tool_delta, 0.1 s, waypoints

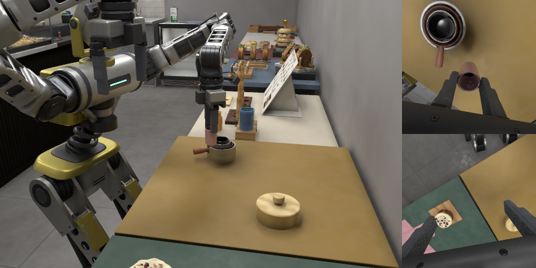R -157 175 723, 0 100 0, 46 0 89, 110. L 29 388 1026, 0 100 0, 32 0 -95, 35. Base. Camera 530, 0 37 93, 100 0 0

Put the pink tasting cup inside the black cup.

R500501500 L533463501501500500465 B500500500
